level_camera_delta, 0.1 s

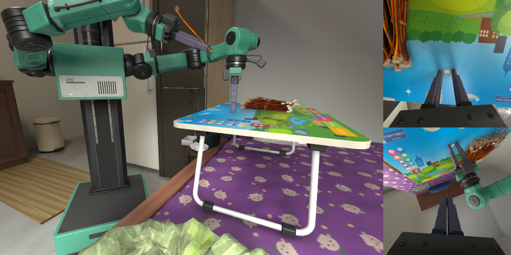R 37 -108 565, 91 39 -15, 33 -46 82, 2. L 150 83 642, 0 100 1, -26 1 -97, 22. Camera 835, 0 23 97, 100 0 0

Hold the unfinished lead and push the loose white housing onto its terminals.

R500500500500500500498 L500500500500500500500
